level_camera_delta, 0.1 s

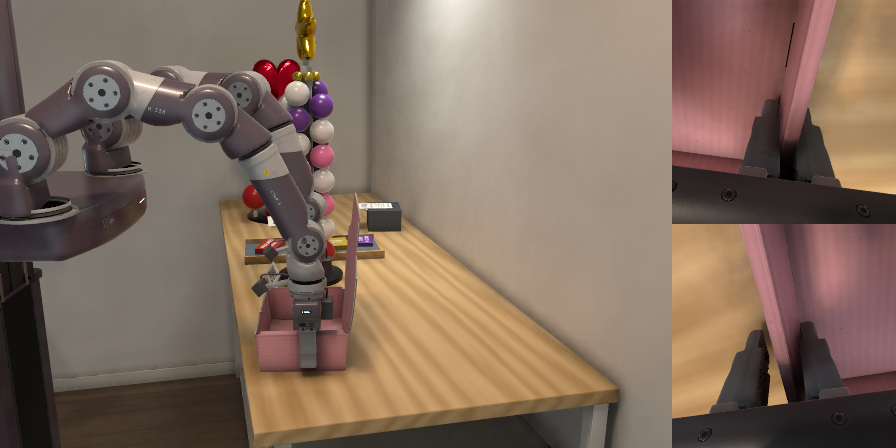R -56 541 1108, 0 100 0, 0 0 100, 29. L -61 542 1352, -1 100 0, -1 0 100, 13. Base. Camera 572, 0 25 97, 100 1 0

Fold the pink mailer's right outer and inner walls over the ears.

R500500499499500500499 L500500501500500500495 B500500500
